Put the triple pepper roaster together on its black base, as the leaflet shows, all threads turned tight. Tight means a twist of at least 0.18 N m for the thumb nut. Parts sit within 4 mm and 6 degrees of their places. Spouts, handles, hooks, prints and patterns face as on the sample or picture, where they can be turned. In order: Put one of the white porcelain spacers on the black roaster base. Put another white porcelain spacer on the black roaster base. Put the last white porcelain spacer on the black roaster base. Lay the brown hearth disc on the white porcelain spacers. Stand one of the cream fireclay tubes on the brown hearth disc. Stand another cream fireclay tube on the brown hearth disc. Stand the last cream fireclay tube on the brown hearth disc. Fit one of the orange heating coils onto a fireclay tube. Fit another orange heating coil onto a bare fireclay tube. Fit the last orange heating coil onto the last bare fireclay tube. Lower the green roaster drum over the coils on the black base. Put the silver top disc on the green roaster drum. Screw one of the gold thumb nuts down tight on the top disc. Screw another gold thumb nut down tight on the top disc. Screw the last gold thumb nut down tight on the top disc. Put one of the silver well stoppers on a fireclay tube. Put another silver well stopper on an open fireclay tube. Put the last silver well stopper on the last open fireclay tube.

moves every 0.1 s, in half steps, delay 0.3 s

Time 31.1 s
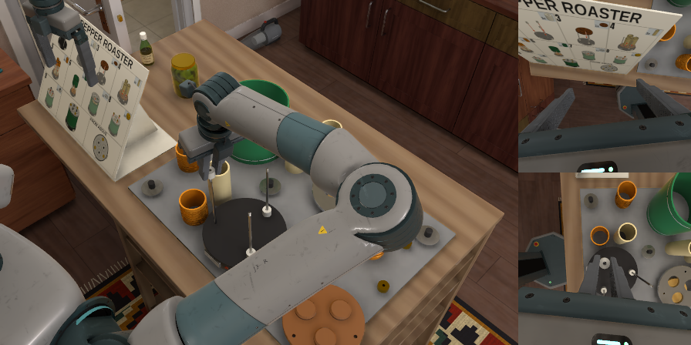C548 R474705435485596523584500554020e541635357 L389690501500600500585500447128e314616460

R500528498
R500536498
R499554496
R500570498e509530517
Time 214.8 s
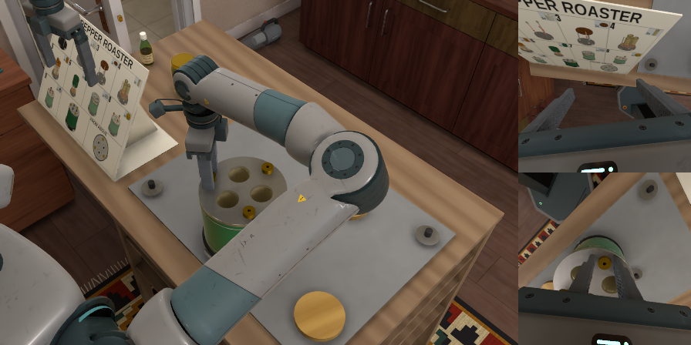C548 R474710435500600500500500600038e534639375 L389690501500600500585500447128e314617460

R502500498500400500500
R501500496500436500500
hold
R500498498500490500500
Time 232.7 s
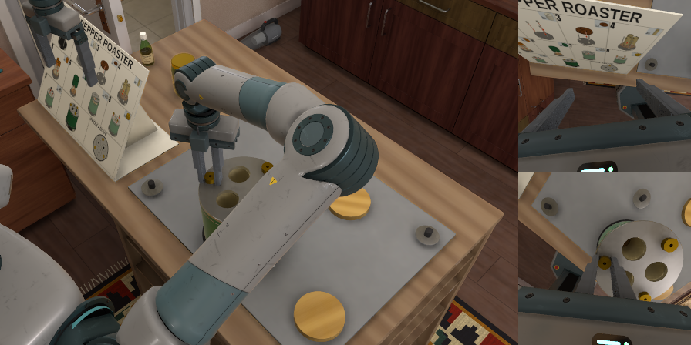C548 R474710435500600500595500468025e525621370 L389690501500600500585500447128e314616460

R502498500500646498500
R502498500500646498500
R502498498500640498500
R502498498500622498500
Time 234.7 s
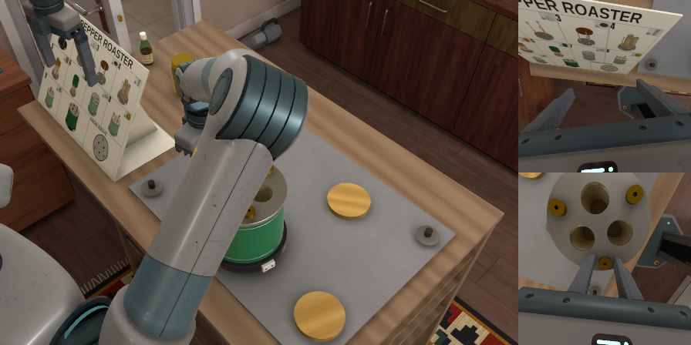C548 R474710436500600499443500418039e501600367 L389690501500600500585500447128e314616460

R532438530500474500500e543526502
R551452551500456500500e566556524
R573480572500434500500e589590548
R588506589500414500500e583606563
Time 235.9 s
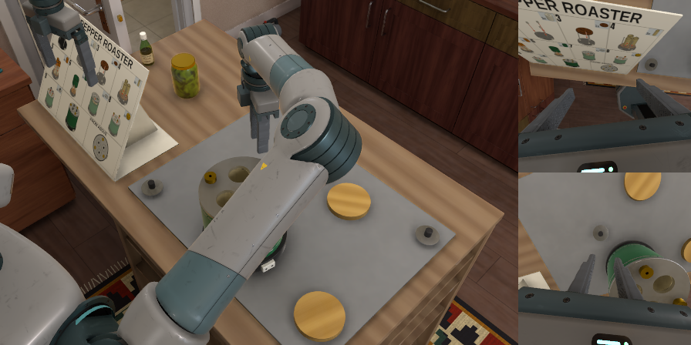C548 R502714465499600499533499406039e522629382 L389690501500600500585500447128e314616460

R509618506
R504586501
R502550498
R500522498
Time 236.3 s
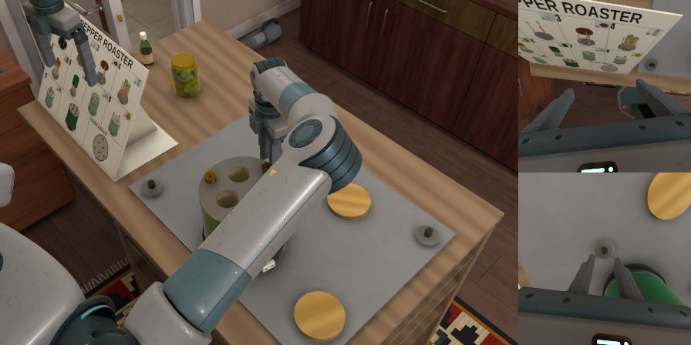C548 R507738470500600499546499411039e525644390 L389690501500600500585500447128e314616460

hold
hold
hold
R502508498502500500497
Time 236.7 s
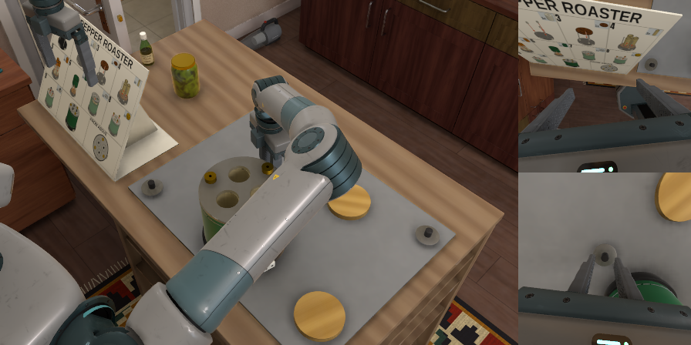C548 R507747470500600499547500412039e526651392 L389690501500600500585500447128e314616460

R501518496
R501532496
R501536496
R502534498
R500526498
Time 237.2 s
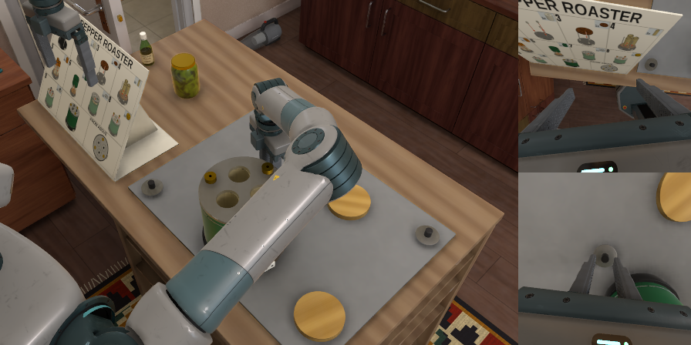C548 R507749470500600500547500412036e527651392 L389690501500600500585500447128e314616460

R500514498
hold
hold
hold
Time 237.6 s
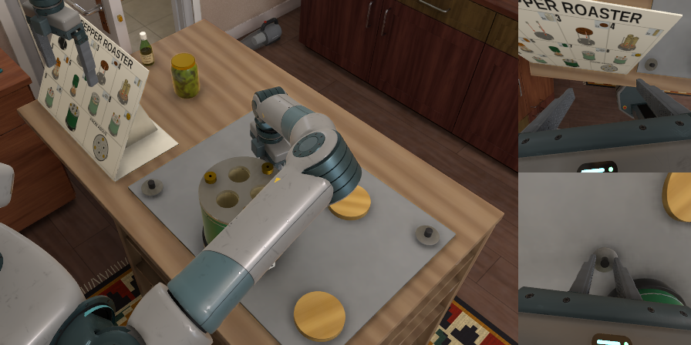C548 R507755470500600500547500412036e527655393 L389690501500600500585500447128e314616460

R502498498500500500476
hold
hold
hold
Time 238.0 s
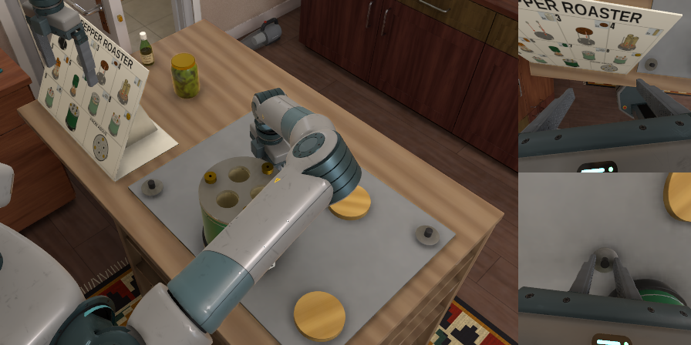C548 R507756470500600500547500412034e527655394 L389690501500600500585500447128e314616460

R499496496
R499484496
R500466498
R502434498e492464491
R502404498
R499376496
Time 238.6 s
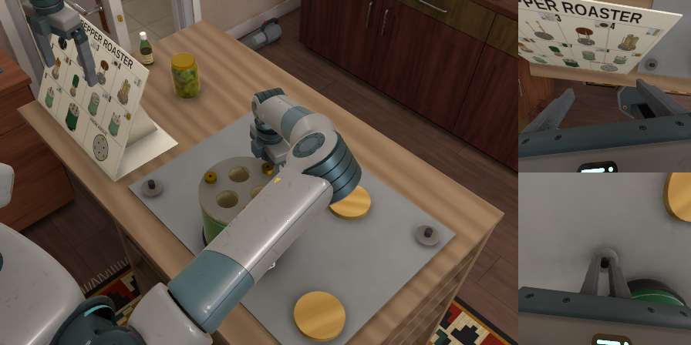C548 R507755470500600500547500412017e527655393 L389690501500600500585500447128e314616460

R497360494
R496352491
R493352483500502500500
R484360469
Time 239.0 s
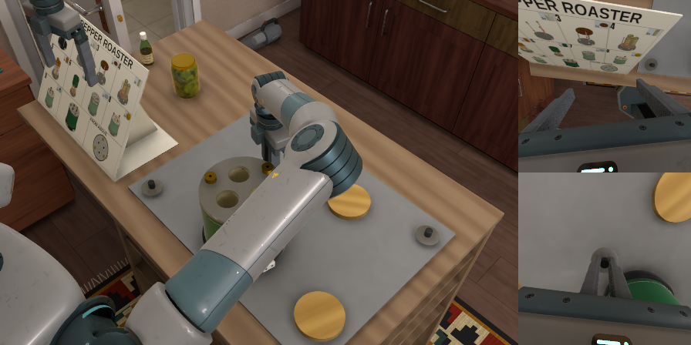C548 R507744470500600500547500412017e526647391 L389690501500600500585500447128e314616460

R474370452500504500500
R463394434e492432449
R454418419498506500500
R445448403498508500500
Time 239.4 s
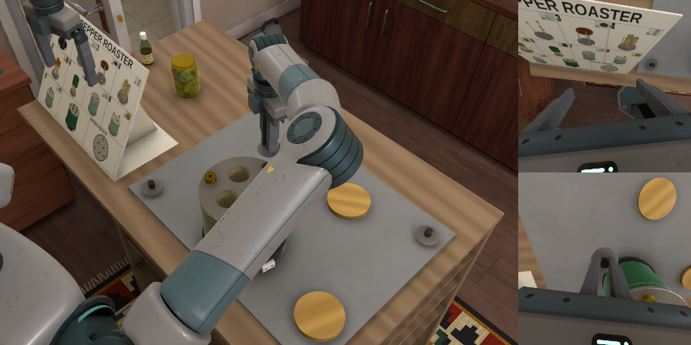C548 R506716468500600501546501411017e524634385 L389690501500600500585500447128e314616460

R441472395498508500500
R447498404498506502500
R456518421498504502500
R472532448
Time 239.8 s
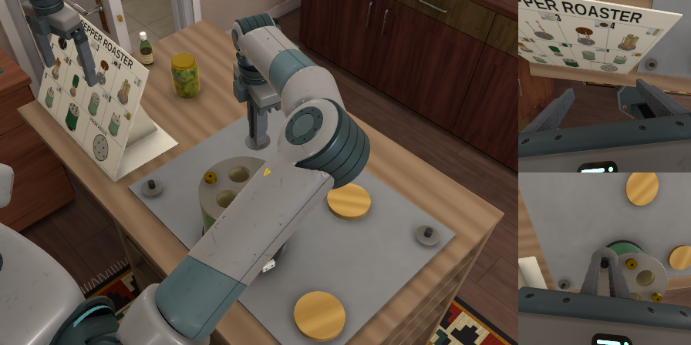C548 R498701456501600501543500410017e523622374 L389690501500600500585500447128e314616460

R484534470
R493524487
hold
R499502496
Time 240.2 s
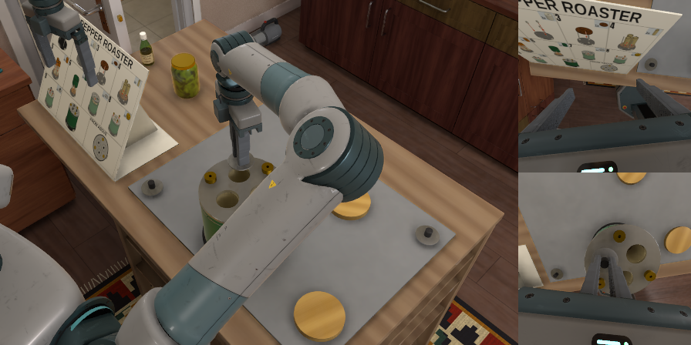C548 R490702442501600500541500409017e526619366 L389690501500600500585500447128e314616460

hold
hold
hold
R500504498
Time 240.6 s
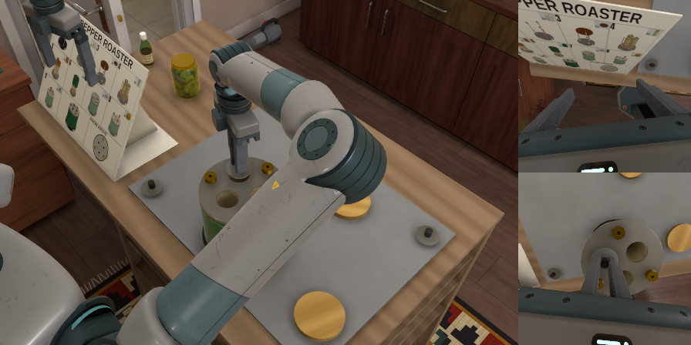C548 R490706440500600500540500409017e527620366 L389690501500600500585500447128e314616460

R500508498
R500512498
R502514498
R502516498
R501516496
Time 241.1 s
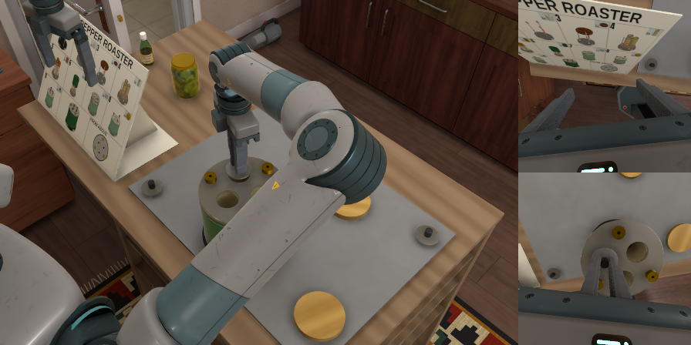C548 R489706440500600500540500409017e527620366 L389690501500600500585500447128e314616460

R499510496
R499504496502502500500
hold
hold
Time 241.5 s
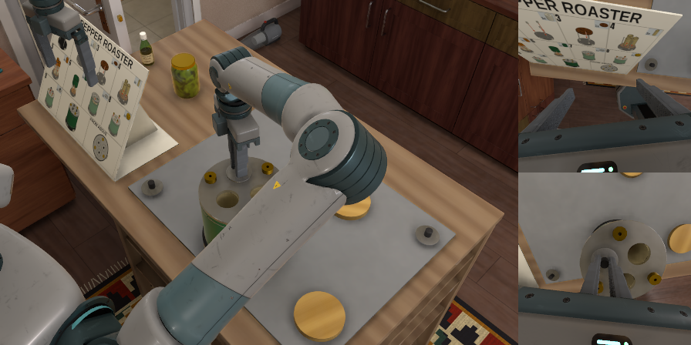C548 R490709441500600500541500409017e527621367 L389690501500600500585500447128e314616460

R500500498500500500500
hold
R502500498500500500519
hold
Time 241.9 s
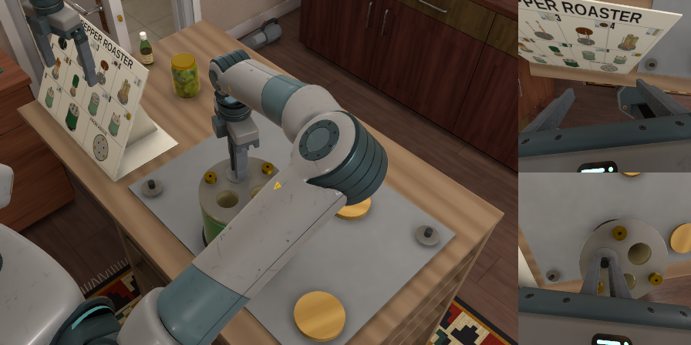C548 R489710440500600501540500408017e527621367 L389690501500600500585500447128e314616460

hold
R500498498
R500490498
R500478498e492490500
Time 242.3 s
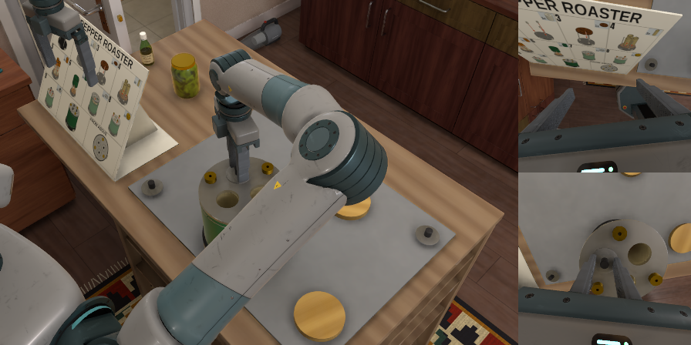C548 R490710440500600500540500408036e527621367 L389690501500600500585500447128e314616460

R494462499500498500500
R484450503500496500500
R466452513500490500500
R442466525500482500500
R418490538500472500500
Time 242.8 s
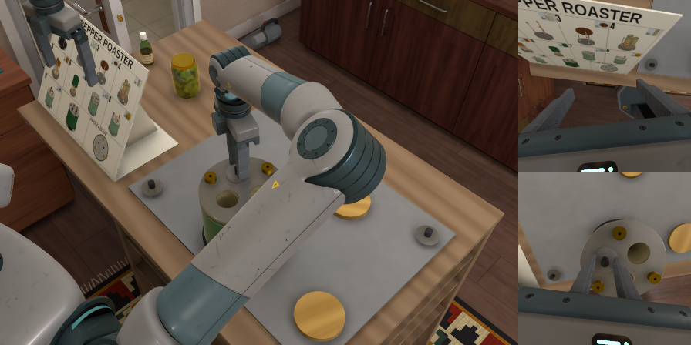C548 R489707441500600500540500408036e526619366 L389690501500600500585500447128e314616460

R395514549500462500500
R384534553500456500500
R378548554500450500500e432530601
R380558554500450500500e430538601
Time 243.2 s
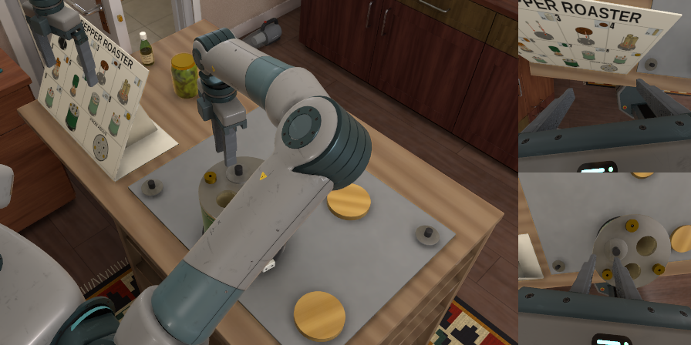C548 R481701445500600500548500413036e521617371 L389690501500600500585500447128e314616460

R384566553500450502500e429546599
R387574550500452502500
R393580549502456502500
R400592544502462502500
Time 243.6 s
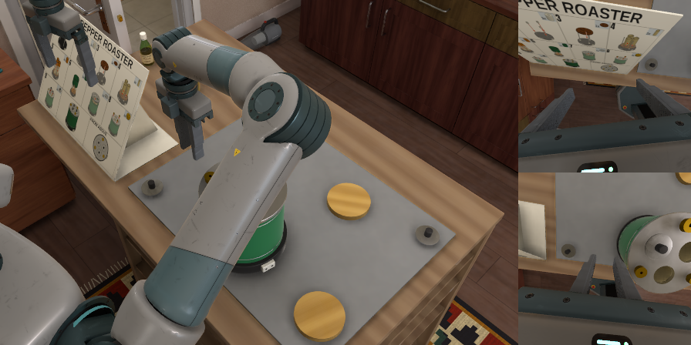C548 R463707453501600499568499427036e509621388 L389690501500600500585500447128e314616460

R412602539502468502500
R426610530502476502500
R447612522502484502500
R466598513502490500500
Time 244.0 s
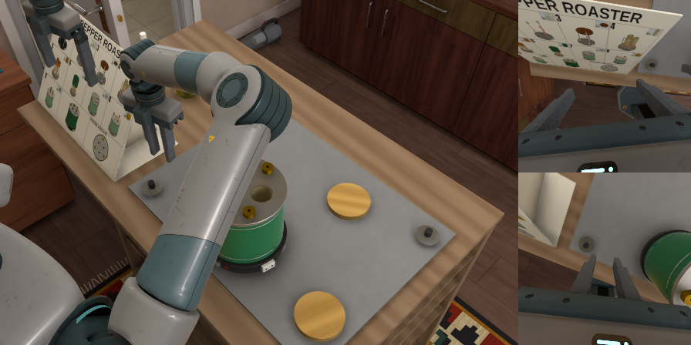C548 R442722464501600499587499451036e497631404 L389690501500600500585500447128e314616460

R483572505
R492544502
hold
hold
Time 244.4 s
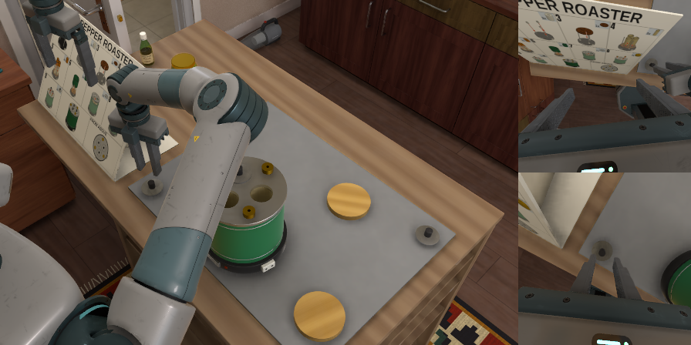C548 R432739468500600499592500461036e489643414 L389690501500600500585500447128e314616460

hold
hold
R502508498500500502500
R504518497
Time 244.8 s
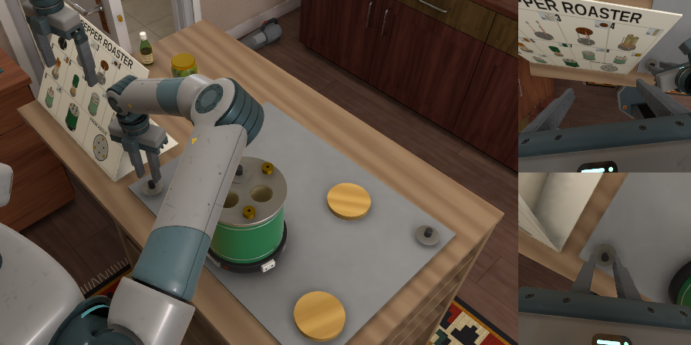C548 R430747469501600500593500462036e488646416 L389690501500600500585500447128e314616460

R504532497
R502538498
R502536498
R500526498
R500514498
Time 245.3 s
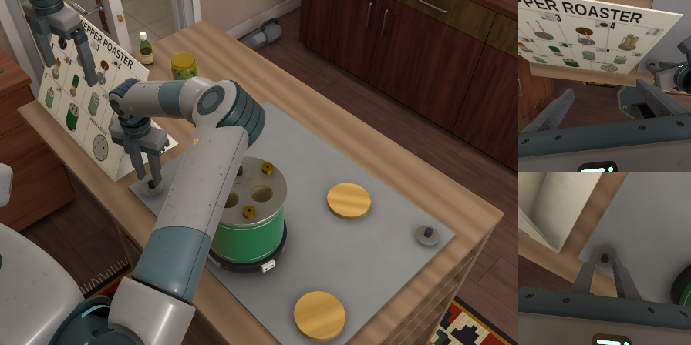C548 R430749469500600500593500462036e488648416 L389690501500600500585500447128e314616460

hold
hold
hold
R501498496500500500477
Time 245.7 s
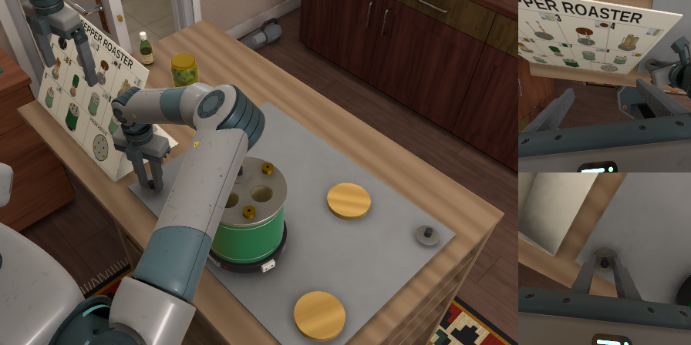C548 R430756469500600500593500462036e488652418 L389690501500600500585500447128e314616460

hold
hold
hold
R502496498
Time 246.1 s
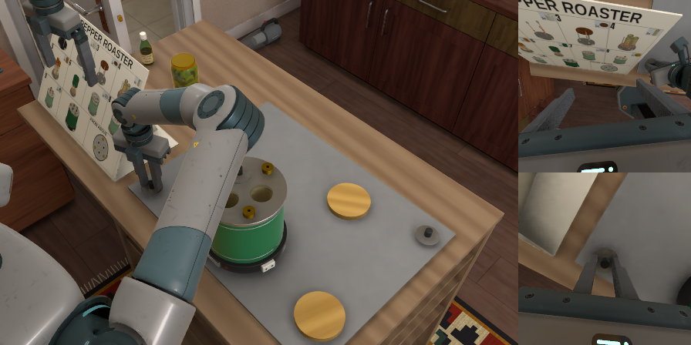C548 R430756469500600500593500462017e488652418 L389690501500600500585500447128e314616460

R502482498
R502462498
R503424495
R508390490
R519364482500502500500e519424460
R529352470e527416448
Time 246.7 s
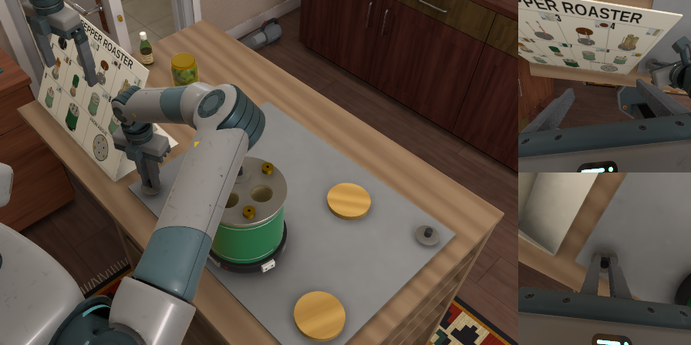C548 R430754469500600500593500462017e488650417 L389690501500600500585500447128e314616460

R545354457e541418437
R559360446e553424429
R575376433498502500500e568434418
R589390422498504500500
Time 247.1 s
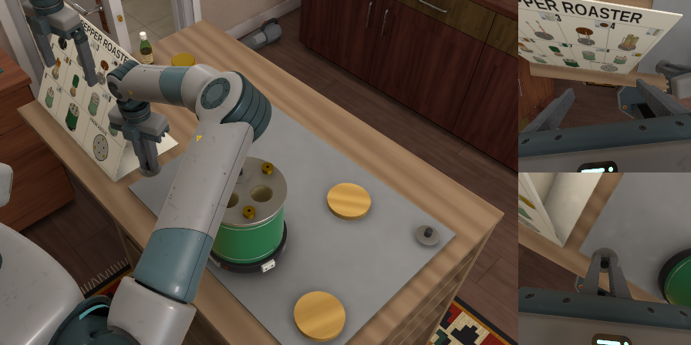C548 R432736468500600500592500462017e491638411 L389690501500600500585500447128e314616460

R601410411498506500500
R608426404
R613442399498506500500
R617454398
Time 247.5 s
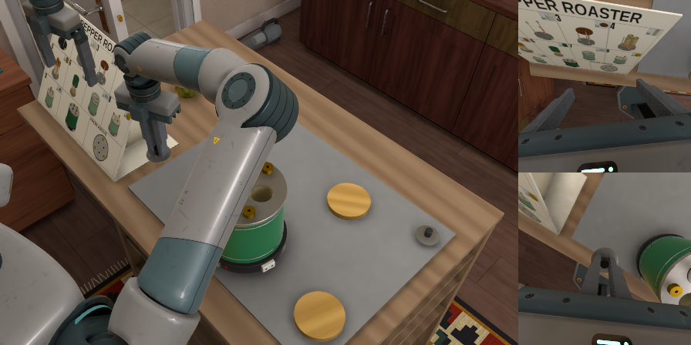C548 R443713459499600500592501461017e503625396 L389690501500600500585500447128e314616460

R618470396498506498500e589496383
R613486401e582504384
R597510414498504498500
R575530433
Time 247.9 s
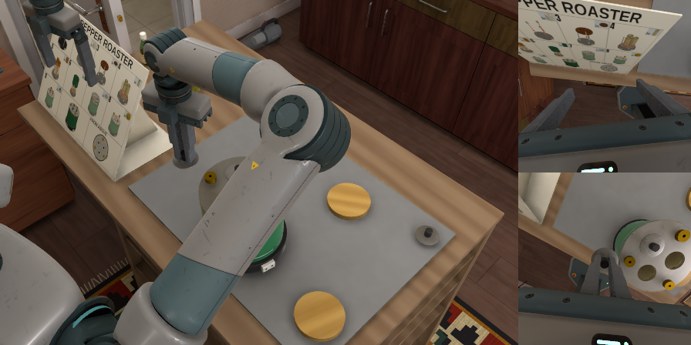C548 R464699441499600500591501458017e519620376 L389690501500600500585500447128e314616460

R547542458
R524542477
R510530490
hold
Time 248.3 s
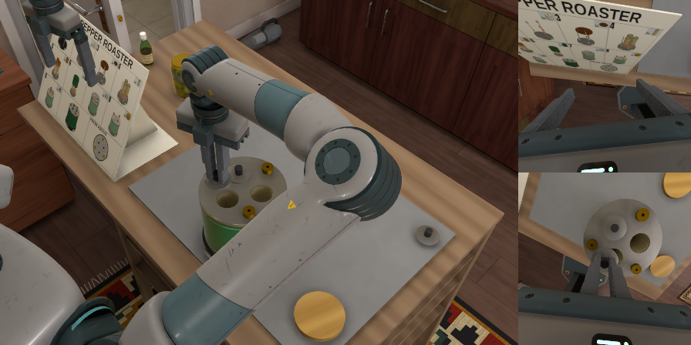C548 R481700426499600500590501456017e532622359 L389690501500600500585500447128e314616460

hold
hold
hold
hold
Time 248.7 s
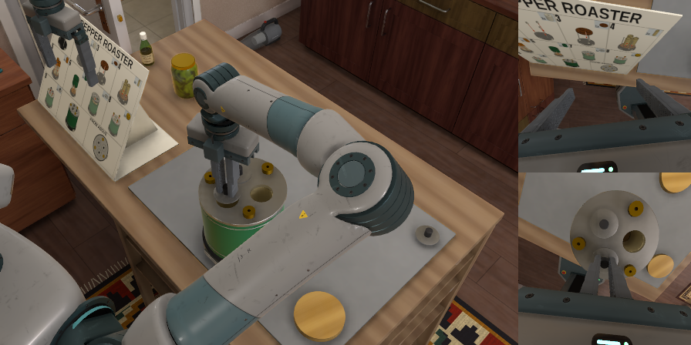C548 R484705423500600499590500456017e535625357 L389690501500600500585500447128e314616460

R500502498502500500500
R499506496
R499512496
R499516496
R500518498
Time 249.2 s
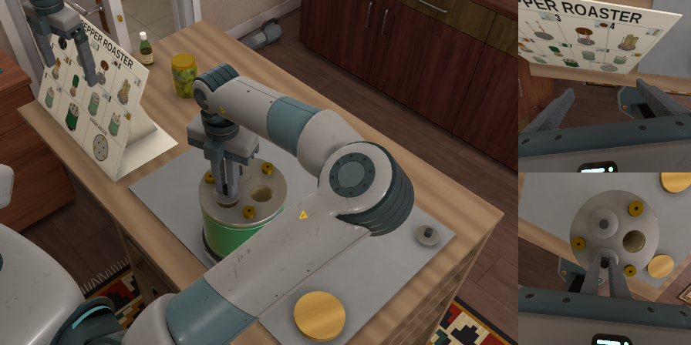C548 R484706423500600500590500456017e535625357 L389690501500600500585500447128e314616460

R500516498
R502510498
hold
hold
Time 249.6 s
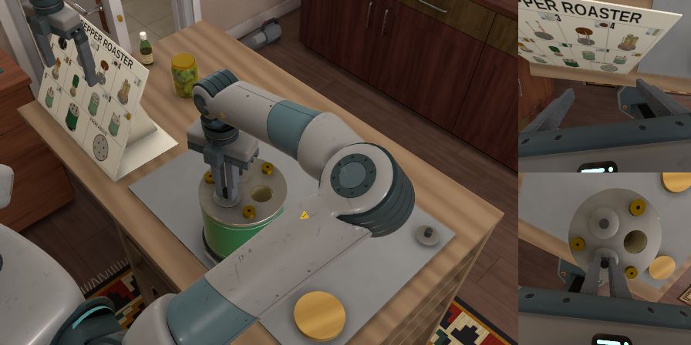C548 R484708423500600500590500455017e536626357 L389690501500600500585500447128e314616460

R499500496
hold
hold
R500500498500500500519
hold
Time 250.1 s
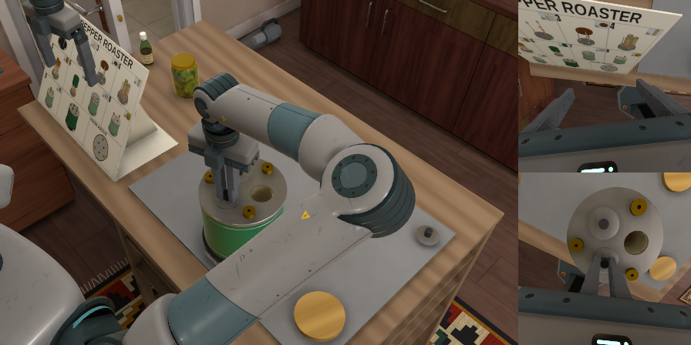C548 R484710423500600500590500456017e536627357 L389690501500600500585500447128e314616460

hold
hold
R500490498
R502476498
R510460498
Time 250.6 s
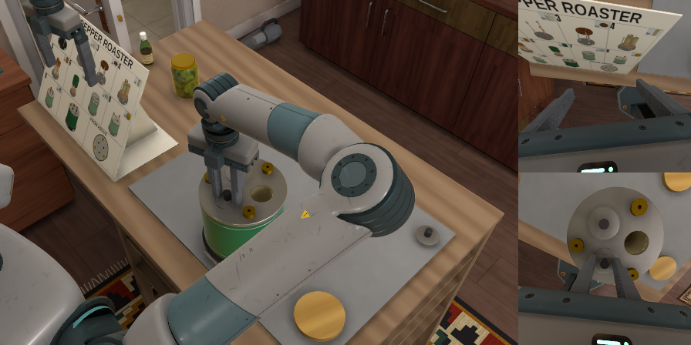C548 R484710423500600500590500456036e536627358 L389690501500600500585500447128e314616460

R528448499
R557450501e514498465
R595460504e524512457
R624476507500498500500e534526455
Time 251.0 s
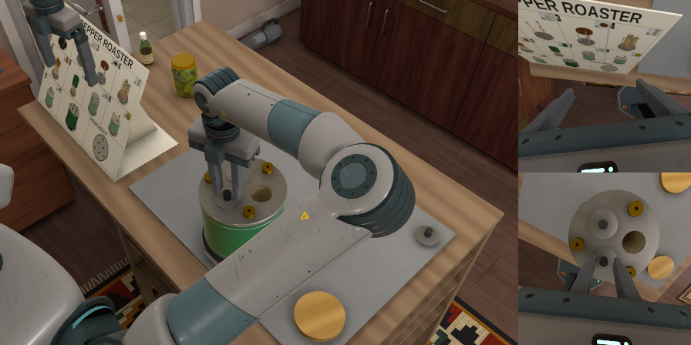C548 R485706423500600500590500456036e536626357 L389690501500600500585500447128e314616460

R642490507e539540458
R650504508500496500500e538544464
R652514507
R652520507
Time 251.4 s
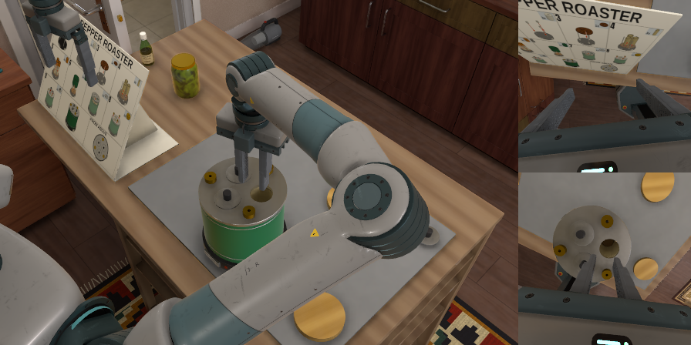C548 R501700425499600500590501456036e539627350 L389690501500600500585500447128e314616460

R650524508500498498500
R650528508501496496500
R649530510
R649534510502496498500e514538511
